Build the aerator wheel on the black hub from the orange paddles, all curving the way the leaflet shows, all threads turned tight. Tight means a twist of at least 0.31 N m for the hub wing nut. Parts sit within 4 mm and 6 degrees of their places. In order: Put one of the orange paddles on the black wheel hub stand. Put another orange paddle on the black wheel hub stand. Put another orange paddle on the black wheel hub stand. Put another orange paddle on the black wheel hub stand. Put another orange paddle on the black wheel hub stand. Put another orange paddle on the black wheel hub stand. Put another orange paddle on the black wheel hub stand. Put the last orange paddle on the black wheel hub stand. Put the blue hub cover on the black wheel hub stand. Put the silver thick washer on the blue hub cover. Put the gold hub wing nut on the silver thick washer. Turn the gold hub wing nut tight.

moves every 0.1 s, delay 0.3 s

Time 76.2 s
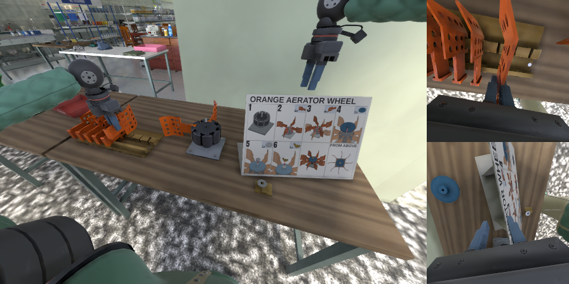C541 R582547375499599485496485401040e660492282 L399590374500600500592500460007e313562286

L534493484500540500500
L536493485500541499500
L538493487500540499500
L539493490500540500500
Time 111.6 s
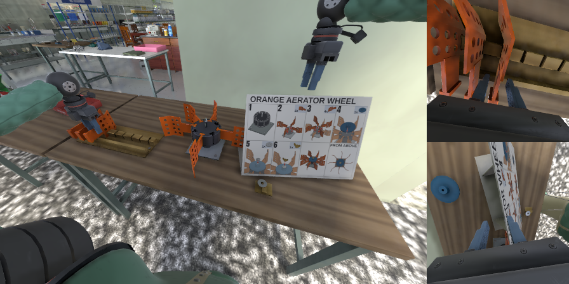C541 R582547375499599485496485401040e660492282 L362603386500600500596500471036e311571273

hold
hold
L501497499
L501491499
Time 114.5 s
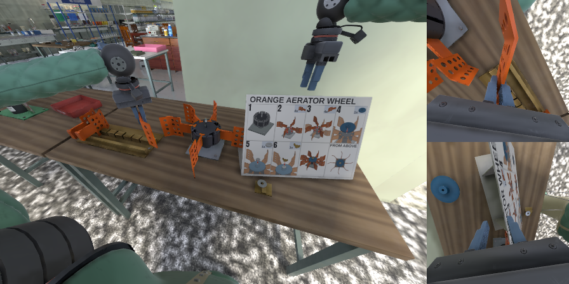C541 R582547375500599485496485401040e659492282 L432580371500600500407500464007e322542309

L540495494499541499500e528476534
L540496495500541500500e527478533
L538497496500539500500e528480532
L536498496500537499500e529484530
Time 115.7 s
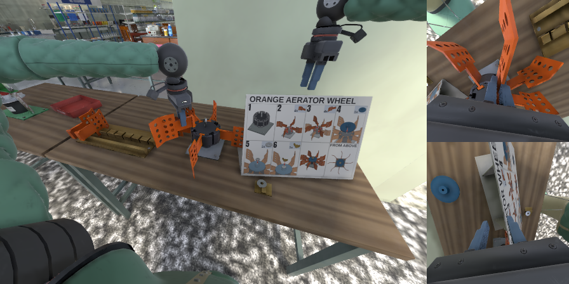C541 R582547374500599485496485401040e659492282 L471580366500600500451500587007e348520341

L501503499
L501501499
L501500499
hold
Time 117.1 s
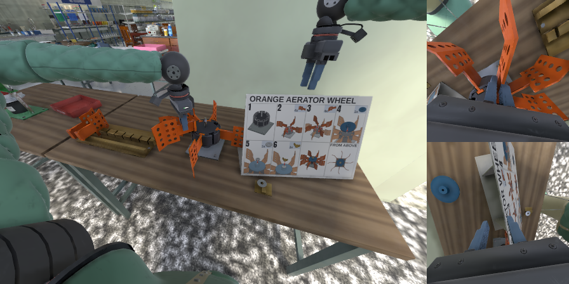C541 R582547374499599485496485401040e659492282 L472585366500600500452500588007e349521342

L500500498
hold
hold
L500502498
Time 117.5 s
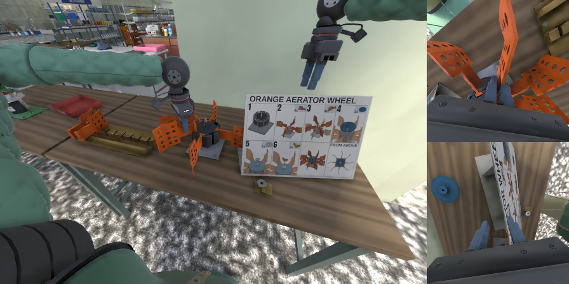C541 R582547374499599485496485401040e659492281 L472587367501600500452500588007e348523342

L500508498
L500514499
L500516499e506504507
L500515498e505503506
L500512498e503503505
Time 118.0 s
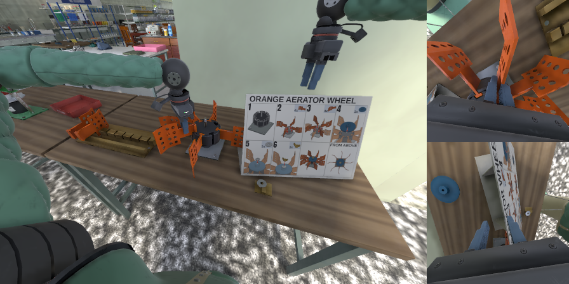C541 R582547374499599485496485401040e659492282 L472589367501600500452500588007e348523342

L500508498
L500505498500500500529
L500502498
hold
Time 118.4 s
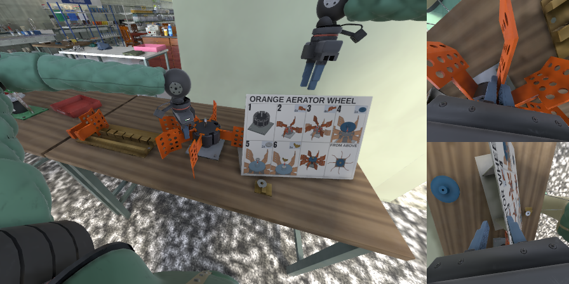C541 R582547374499599485496485401040e659492281 L472596367501600500452501588007e349525343

hold
L501498499
L501492499
L501484499
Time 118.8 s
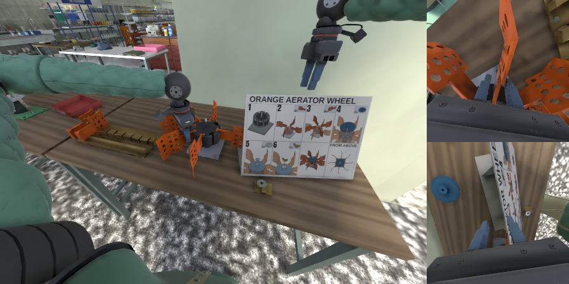C541 R582547374500599485496485401040e659492282 L472598366501600500452501588036e348526343

L500473499500499500500
L499467499500497500500
L494467500500491500500e498489494
L487472500500483501500
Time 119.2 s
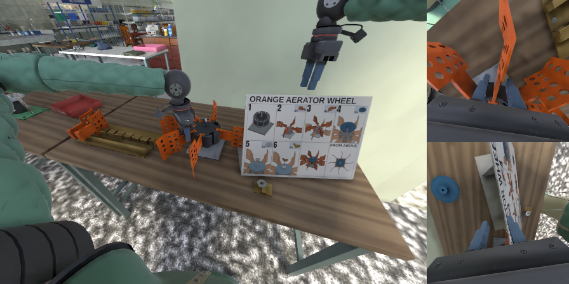C541 R582547374499599485496485401040e659492281 L472595366501600500452501588036e348525343

L478477502500473501500
L470481504500464500500
L465486505500460500500e477510476
L462490505500459500500e477512474
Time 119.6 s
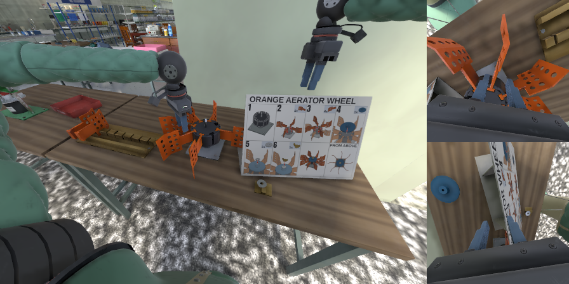C541 R582547374499599485496485401040e659492282 L469583367501600500441500581036e346522339

L459494506500457501500e476516473
L457498506500457501500e478520473
L456500507500458501500e477523472
L453502507500457501500e478527471
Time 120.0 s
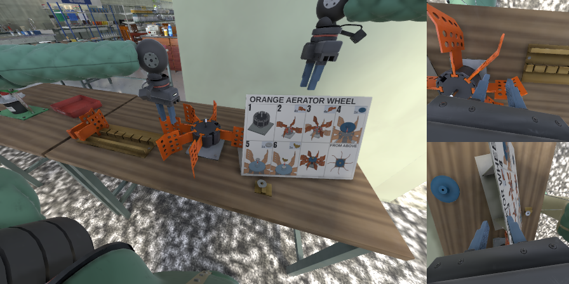C541 R582547374499599485496485401040e659492282 L455577369501600500407501537036e335526328

L452503508500458501500e480526471
L452505508500458501500e482525471
L451505508500458501500
L450505508500457501500
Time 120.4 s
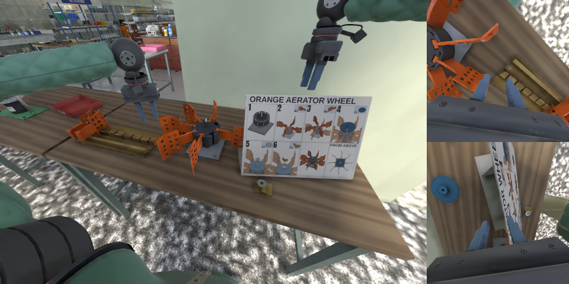C541 R582547374499599485496485401040e659492282 L435577373501600500403501475036e324537314

L450505508500457501500
L451504509500457501500
L452503508500457501500
L453503508501458501500
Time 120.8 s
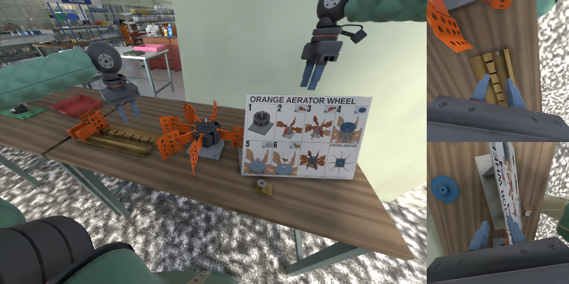C541 R582547375499599485496485401040e659492282 L415580377501600500436500423036e317549301

L452502508501457501500e496519482
L454502507500458500500
L454502508500458500500
L454503508500458501500
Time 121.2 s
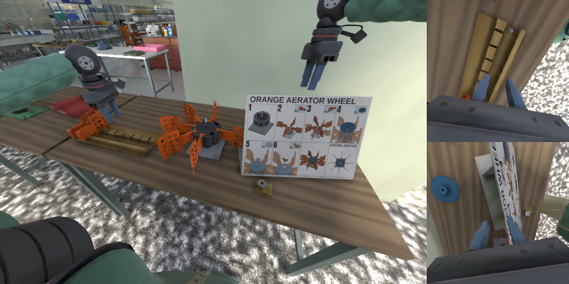C541 R582547375499599485496485401040e660492282 L396582381500600500486500401036e313558289

L454503507500458501500e499509491
L454503507500458501500e499509492
L457504507501461501500e499507492
L461506506500466501500e499503494
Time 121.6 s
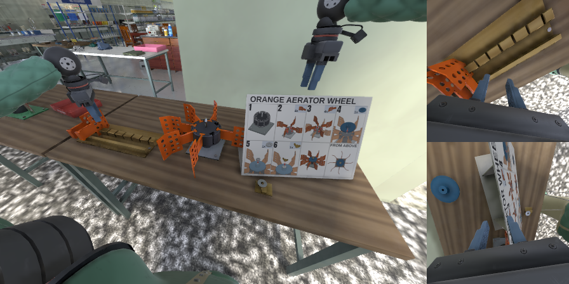C541 R582547375499599485496485401040e660492282 L376584385501600500547500412036e312565281

L472507504500475501500e499501496
L482508502500484500500e500501499
L492507501501492500500
L498505500
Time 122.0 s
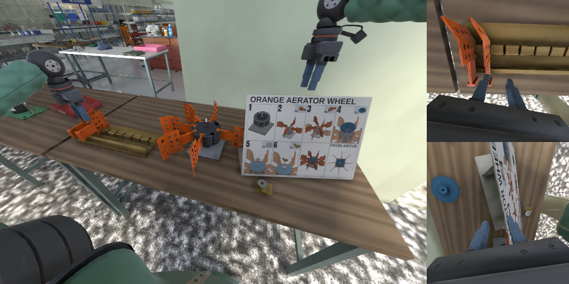C541 R582547375500599485496485401040e660492282 L355587389500600500591500458036e311570277

L501503499
hold
hold
hold
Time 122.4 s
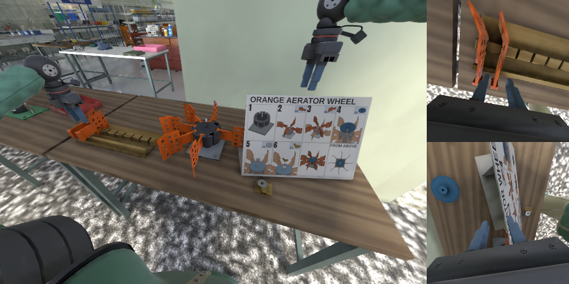C541 R582547375499599485496485401040e660492282 L350591390500600500596500473036e311571275

L500502498
L500508498499501501500
L501516499
L501521499
L500521499
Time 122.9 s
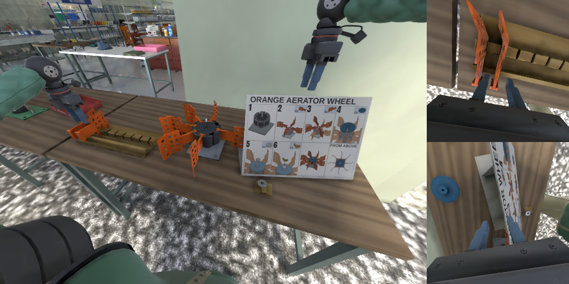C541 R582547375499599485496485401040e660492282 L350591390500600500596500472036e311571274

L500518499e500502500
L501512499
L501507499501500500464
L501503499
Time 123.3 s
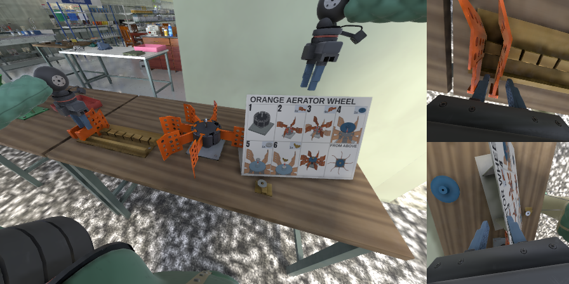C541 R582547375499599485496485401040e660492282 L350600390499600499596500472036e311571273

hold
hold
hold
hold
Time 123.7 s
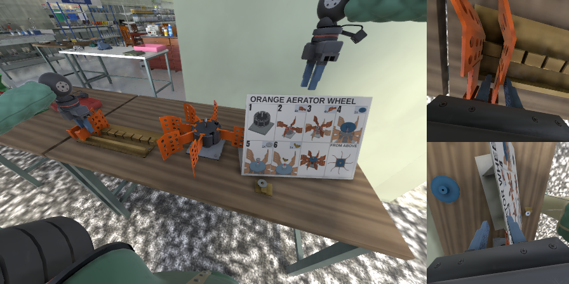C541 R582547375499599485496485401040e660492282 L350605390499600500596501472017e311572272

L500497498
L500492498
L501484499
L501471499
L502462499e501492512
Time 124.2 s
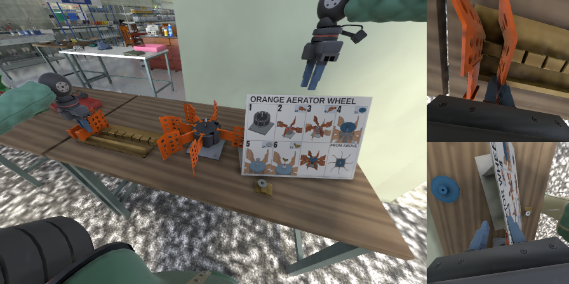C541 R582547375499599485496485401040e660492282 L350605390499600500596501472007e311572272

L507462498500502500500e502493515
L514466496500506500500
L526469494500512500500
L538469491500517500500
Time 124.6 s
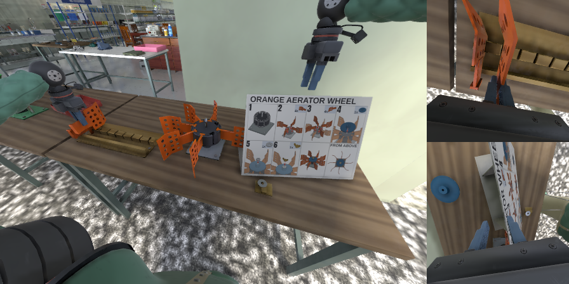C541 R582547375499599485496485401040e660492282 L350595389499600500596501472007e311571274

L547472489500520500500
L551475489500522500500
L552478489500523500500e505483524
L553481489500523499500
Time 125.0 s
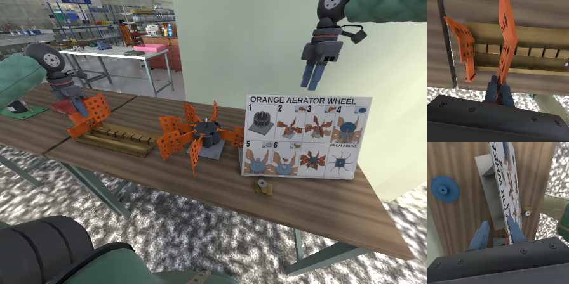C541 R582547375500599485496485401040e660492282 L363580387499600500589501454007e311567279

L554483488499523499500
L554485488499523500500
L555487488500524500500
L555489488500524499500
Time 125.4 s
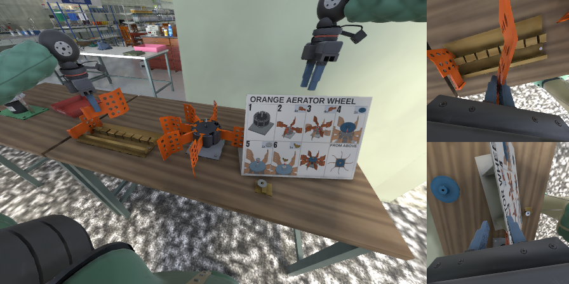C541 R582547375499599485496485401040e660492282 L384572382499600500568501427007e313561287

L554490488500524499500
L555490488500524499500
L556492488500524499500e517467533
L557493488500524499500
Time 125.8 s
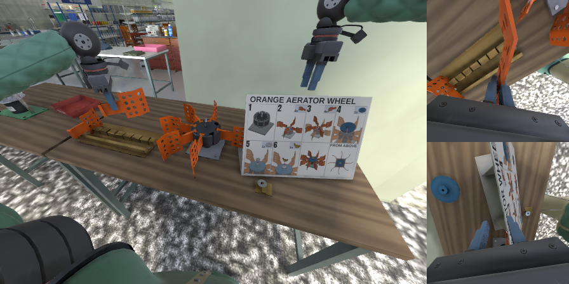C541 R582547375499599485496485401040e660492282 L407568378499600500539500408007e316551297

L555494488500524499500
L556497487500524499500
L555497488500524499500e529467537
L555499488500524500500e532466538
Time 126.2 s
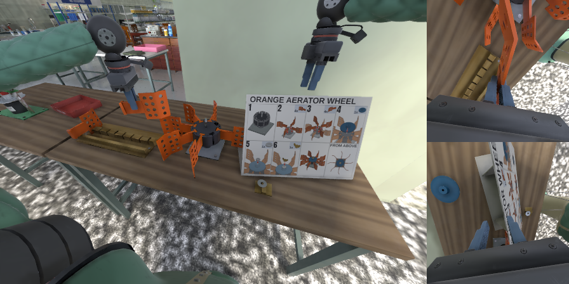C541 R582547375500599485496485401040e659492282 L430565373499600500505500400007e322538310

L556500488500524500500e535468539
L556502488500524499500e538473539
L557503488500524499500e542475540
L556505488500524499500e545477539
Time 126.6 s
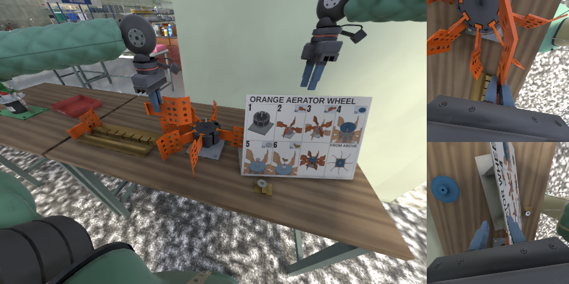C541 R582547374500599485496485401040e659492282 L453565368499600501470500405007e334524325

L554508488500524499500e546481538
L554510488500524499500e549485538
L550512489500522499500e548489535
L546514490500519499500
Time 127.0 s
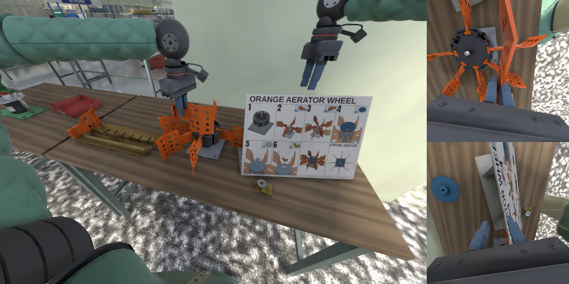C541 R582547374499599485496485401040e659492282 L476567363499600500438500421007e350513340

L537515492500515499500
L526514494500511499500
L516513496500508500500
L510512497501505500500
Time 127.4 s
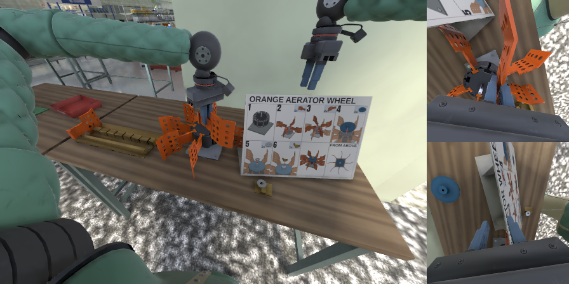C541 R581547374499599485496485401040e658492282 L496573359500600500418500443007e369507354

L505510498e509504507
L502508499e505505505
L500506499e503505504
L500505499e503505504
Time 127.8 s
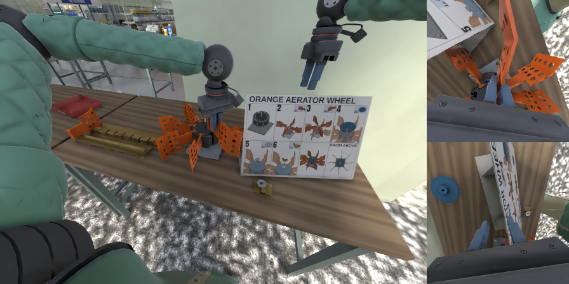C541 R581547374499599485496485401040e658492281 L503580357500600501412500452007e378508360

L500503499e503504503
L500502499
hold
L500499499
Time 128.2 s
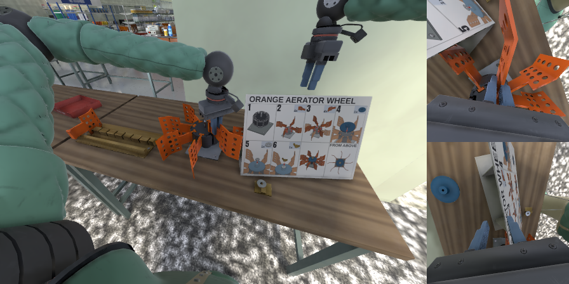C541 R581547374499599485496485401040e659492281 L503583357500600501412500452007e379509361

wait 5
L499499499
hold
hold
hold
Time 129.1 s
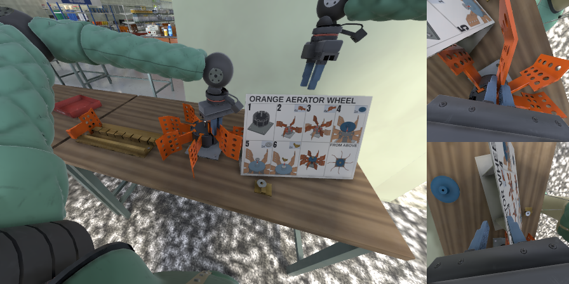C541 R581547374499599485496485401040e658492281 L503583357500600501412500452007e379509361

L500500498499500500500
L500501498
L500502498
L500504498
L500506499
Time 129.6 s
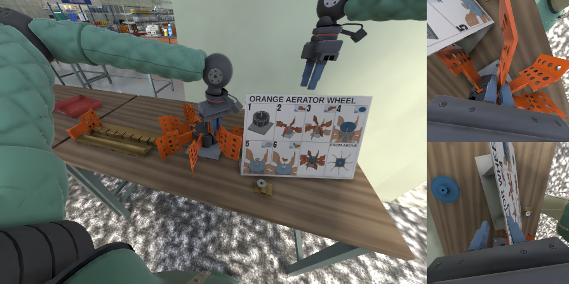C541 R581547374499599485496485401040e658492281 L502584357500600500412500452007e378510361

L500506499
L500504499
hold
hold
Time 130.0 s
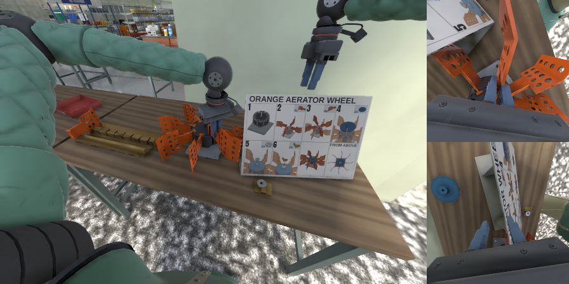C541 R581547374499599485496485401040e658492281 L502586357500600500412500452007e378511361

hold
L500503498
L500508498
L500514499e504506505
L500516499
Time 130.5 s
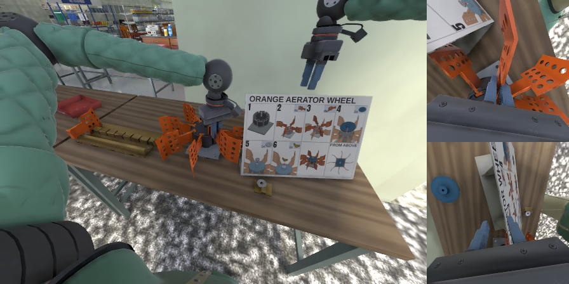C541 R581547374499599485496485401040e658492281 L503587357500600500412500452007e379511362

L500515499
L500512499
L500509499
L500505499500500500529
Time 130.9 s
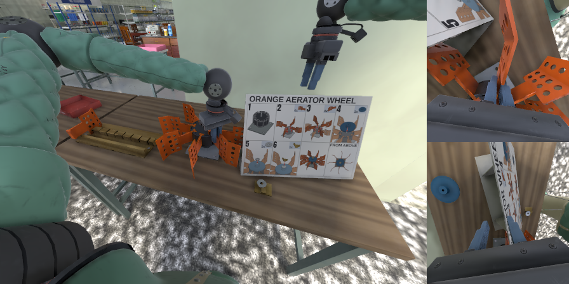C541 R581547374499599485496485401040e658492281 L503594357500600500412500452007e380513363

L500502499
hold
hold
L500497499
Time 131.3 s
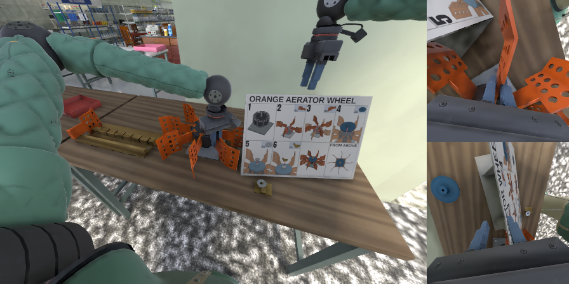C541 R581547374499599485496485401040e659492281 L503597357500600500412500452011e380516364

L500492499
L500486499
L499478499
L497472499500499500500e497490495
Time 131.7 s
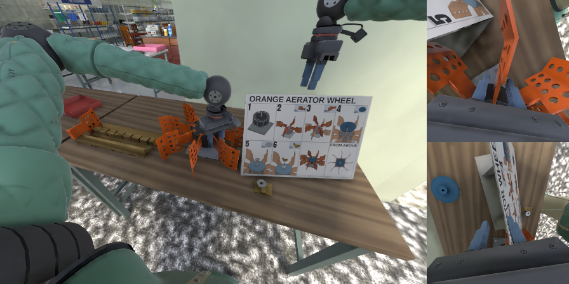C541 R581547374499599485496485401040e658492281 L502597357500600500412500452036e380516364

L490474500500495500500e489491491
L479479503500490500500e479497486
L465483505500485500500e465505479
L454484507500481500500e456508472
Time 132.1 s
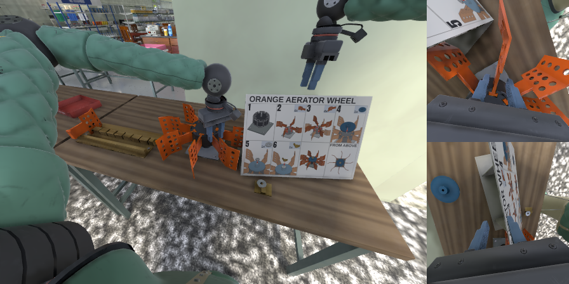C541 R581547374499599485496485401040e658492281 L501588357500600500413500451036e378513362

L448486508500478500500e452513468
L446488509500477500500e452518466
L447492508500477501500e456520466
L446494509500477501500e457523464
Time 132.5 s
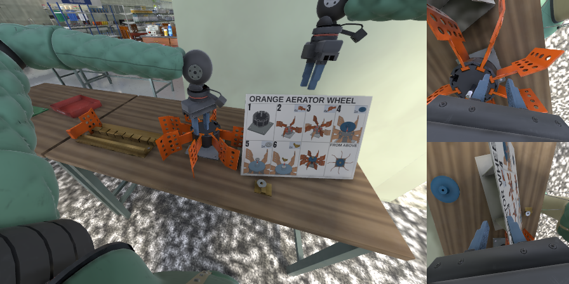C541 R581547374499599485496485401040e659492281 L486581360500600500427500432036e364513352

L446495509500477501500e461525464
L445496510500477500500e463527462
L446499510500478500500e469528464
L447499510500478501500e471528465
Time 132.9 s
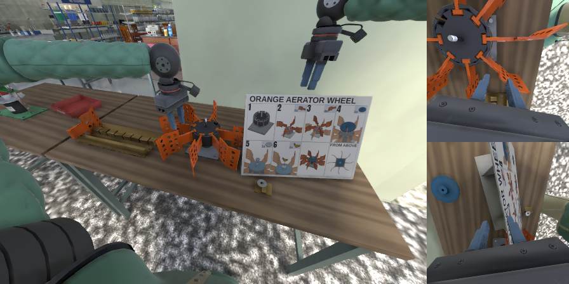C541 R582547374499599485496485401040e659492282 L463579365501600500454500411036e343521336

L446501510500478501500e476528466
L448501510500478501500
L448502511501478501500
L448503510501479501500
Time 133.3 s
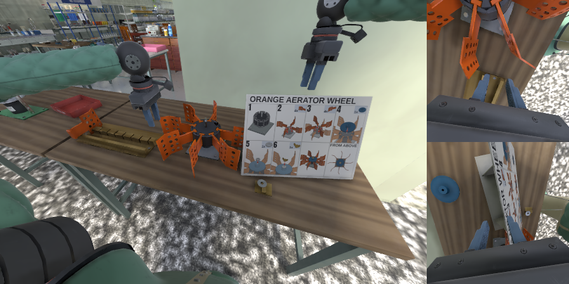C541 R582547374499599485496485401040e659492282 L440579369501600500485500401036e328534319

L446503511500478501500
L447503511500479500500
L447503512500479500500
L447503511500479501500
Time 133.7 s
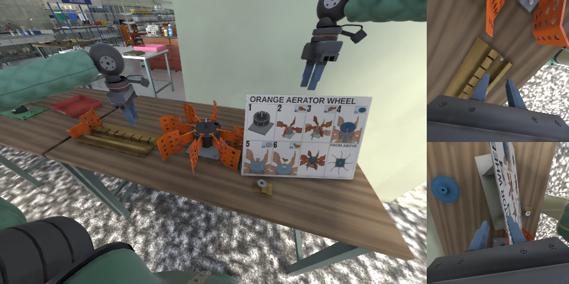C541 R582547375499599485496485401040e659492282 L418581374501600500517500401036e318547303

L448502511500479501500e495518480
L447502511500478501500e496519483
L447501511501478501500
L446502511500478501500
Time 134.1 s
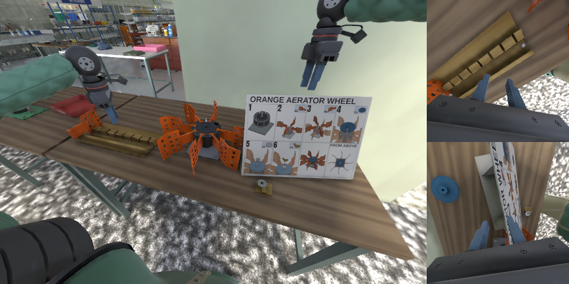C541 R582547375499599485496485401040e660492282 L395583380501600500547499412036e314557290

L448502511500479501500
L447502512500478501500
L448502511501478501500e499505493
L448502511501479501500e500507496
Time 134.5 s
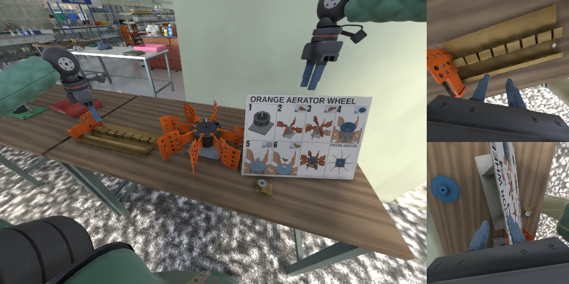C541 R582547375499599485496485401040e660492282 L372584385501600500572499431036e312565281

L453503510501481500500
L460504508500484500500
L471506505500488501500
L483507504501493501500
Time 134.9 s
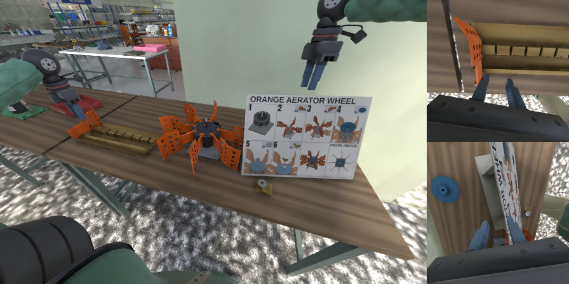C541 R582547375499599485496485401040e660492282 L350586391501600500590499457036e311569277

L493507501501497501500
L498505499
L501501499
L501499499500500500500
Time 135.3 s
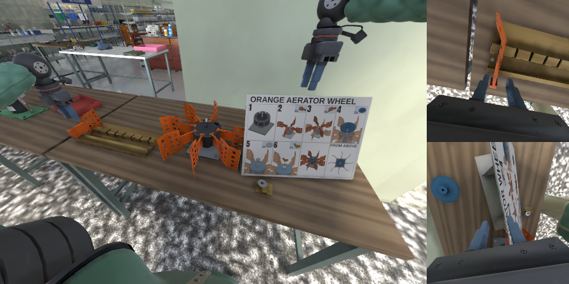C541 R582547375499599485496485401040e660492282 L339590393501600500596500471036e311569275

hold
L501498499
hold
hold
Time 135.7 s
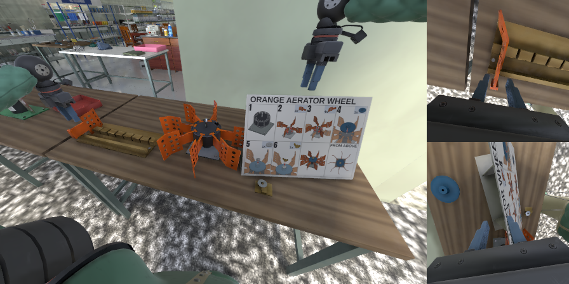C541 R582547375499599485496485401040e660492282 L338591393500600500596500472036e311570274

hold
L502497499
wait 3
L500502499
L500508499
L500516499e500502500
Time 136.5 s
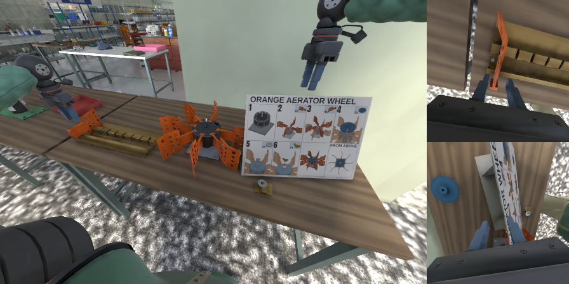C541 R582547375499599485496485401040e660492282 L339591393500600500596500472036e311569274

L500521498e500503499
L500521498e500501499
L501518499e500499500
L501514499e500499501
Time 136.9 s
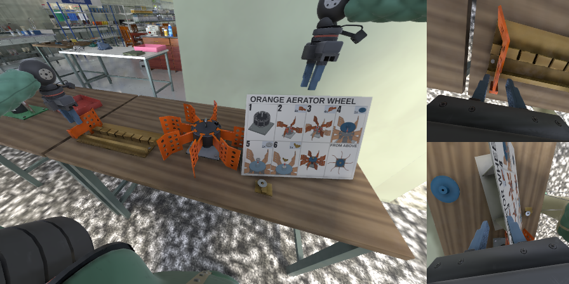C541 R582547375499599485496485401040e660492282 L339596393500600500596500472036e311570274

L501508499e500499502
L500503498e500497503
Le501499505
L501498499
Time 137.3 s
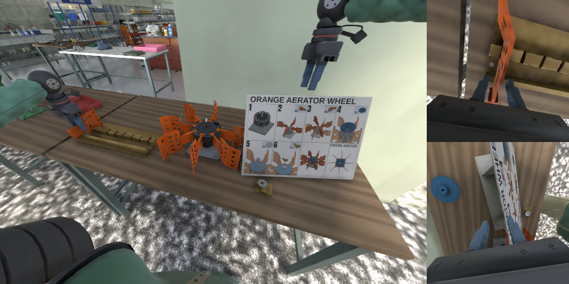C541 R582547375499599485496485401040e660492282 L339604393500600500596500472036e311571272

L501497500500499500464
hold
hold
hold
